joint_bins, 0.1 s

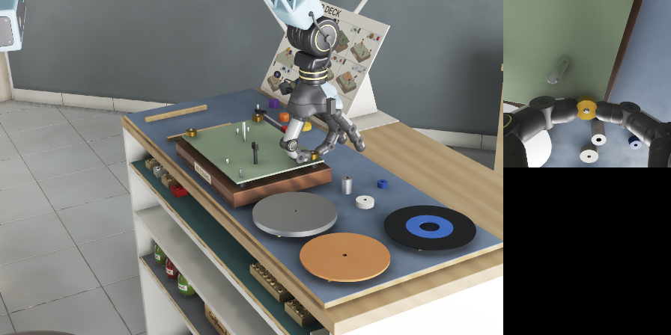R joints 30 66 25 91 -45 33 -3, 749 -145 74, -1 0 -100, 92 40 0, 17, tips 0 -22 157, 30 112 167, 0 18 158, -30 113 167. Torso joints 753. Base. Camera 291 -1661 795, 19 89 -42, 97 -22 -4

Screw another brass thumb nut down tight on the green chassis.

127 128 125 128 134 127 153 8 128 124 130 128 129 127 128 133 131 128 129 127 128 128 128 128
